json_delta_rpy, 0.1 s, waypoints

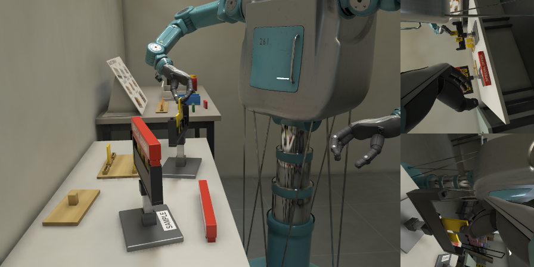R 289 -277 1003, 41 51 -76, -73 68 6, 1, tips 15 39 124, 20 55 125, 4 56 124. L 236 342 944, 82 4 -58, -17 97 -17, 33, tips 15 -23 124, 21 -71 125, 4 -71 125. Base. Camera 968 765 1216, -57 -78 -26, -80 59 -1

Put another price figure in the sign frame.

{"right": {"position": {"x": 0.8, "y": -0.7, "z": -8.2}, "rotation": {"roll": -0.5, "pitch": -0.1, "yaw": -1.0}, "grip": 0.00, "thumb": {"thumb_x": 1.4, "thumb_y": 12.9, "thumb_z": -4.6}, "index": {"index_x": -0.3, "index_y": -8.7, "index_z": -3.4}, "middle": {"middle_x": 0.4, "middle_y": -4.7, "middle_z": -2.2}}, "left": {"rotation": {"roll": 0.2, "pitch": 0.2, "yaw": -0.1}, "grip": 0.34, "thumb": {"thumb_x": 0.2, "thumb_y": -0.2, "thumb_z": 0.0}, "index": {"index_x": 0.0, "index_y": 0.2, "index_z": 0.0}, "middle": {"middle_x": 0.0, "middle_y": -0.2, "middle_z": -0.1}}, "base": {"forward": -0.2, "left": -0.3, "turn_left": 0.0}}
